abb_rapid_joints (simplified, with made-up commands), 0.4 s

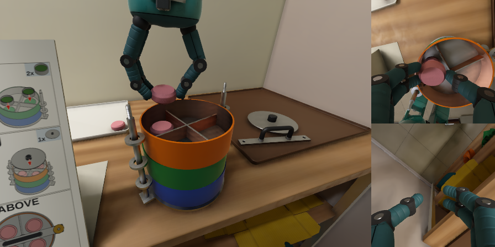R joints 82 77 -75 101 95 -81 -43, 460 -326 141, -1 -1 -100, 9 100 -1, 30, tips 0 -24 145, 12 23 146, -12 23 147. L joints 119 61 -107 117 -74 71 8, 396 168 186, 0 10 -99, 45 -89 -9, 35, tips 0 27 145, 12 -26 146, -12 -26 147. Torso joints 480. Base. Head 24 30. Camera 190 37 260, 79 36 -50, 41 -91 0
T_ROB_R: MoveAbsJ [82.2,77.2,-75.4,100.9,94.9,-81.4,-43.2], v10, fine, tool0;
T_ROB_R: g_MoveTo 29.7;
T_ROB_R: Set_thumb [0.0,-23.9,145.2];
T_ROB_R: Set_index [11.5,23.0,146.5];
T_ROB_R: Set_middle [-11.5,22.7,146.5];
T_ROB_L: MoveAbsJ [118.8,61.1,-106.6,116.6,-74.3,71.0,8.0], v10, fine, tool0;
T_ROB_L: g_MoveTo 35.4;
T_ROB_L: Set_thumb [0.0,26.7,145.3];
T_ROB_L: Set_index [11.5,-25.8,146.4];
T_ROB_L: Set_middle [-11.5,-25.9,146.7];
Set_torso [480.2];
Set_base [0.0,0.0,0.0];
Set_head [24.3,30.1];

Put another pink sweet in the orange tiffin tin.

T_ROB_R: MoveAbsJ [82.4,77.2,-75.3,101.0,94.9,-81.5,-43.1], v10, fine, tool0;
T_ROB_R: g_MoveTo 29.8;
T_ROB_R: Set_thumb [0.0,-24.0,145.6];
T_ROB_R: Set_index [11.5,23.2,146.7];
T_ROB_R: Set_middle [-11.5,22.7,146.8];
T_ROB_L: MoveAbsJ [117.7,53.9,-102.9,120.1,-74.8,70.8,0.5], v200, fine, tool0;
T_ROB_L: g_MoveTo 21.0;
T_ROB_L: Set_thumb [0.0,18.6,142.7];
T_ROB_L: Set_index [11.5,-18.9,144.8];
T_ROB_L: Set_middle [-11.5,-19.2,145.4];
Set_base [0.1,0.1,0.0];
